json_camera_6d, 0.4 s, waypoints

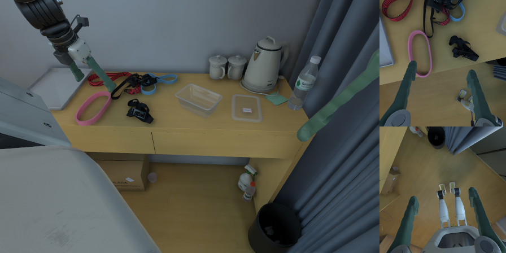R 202 40 224, 0 72 70, 67 52 -53, 124. L -319 -152 675, 9 49 87, 91 31 -27, 124. Camera 540, 0 -72 -69
{"right": {"position": [0.202, 0.040, 0.224], "rotation": [0.739, -0.470, 0.483, 0.674, 0.516, -0.529], "gripper": 0.124}, "left": {"position": [-0.319, -0.152, 0.675], "rotation": [0.401, -0.816, 0.417, 0.912, 0.311, -0.267], "gripper": 0.124}}

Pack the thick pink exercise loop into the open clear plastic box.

{"right": {"position": [0.203, 0.040, 0.224], "rotation": [0.739, -0.470, 0.483, 0.674, 0.515, -0.530], "gripper": 0.124}, "left": {"position": [-0.408, -0.112, 0.799], "rotation": [0.107, -0.957, 0.269, 0.992, 0.086, -0.090], "gripper": 0.124}}
